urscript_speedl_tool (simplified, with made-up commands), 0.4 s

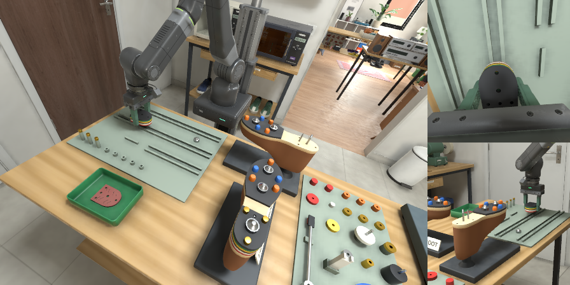R -218 485 642, 0 100 0, -41 0 -91, 58. Base. Camera 541, 10 66 74, 99 -15 0

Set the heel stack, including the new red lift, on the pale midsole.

speedl(in_tool([0.161, -0.017, -0.125, 0.00, 0.00, 0.00]), a=5)
rq_move(144)
set_base([0.000, 0.000, 0.000])
